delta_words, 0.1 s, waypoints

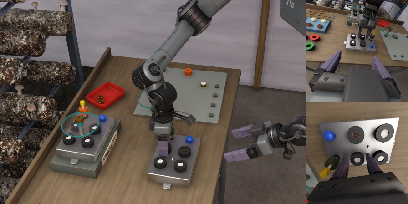R -8 1052 1119, 1 100 0, -14 0 -99, 52. L 195 949 1005, -81 50 30, 35 0 94, 94. Base. Camera 1111, -3 61 79, 100 5 0

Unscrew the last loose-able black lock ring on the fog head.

R right 10 up 40 ccw 8 L up 1 B500500500
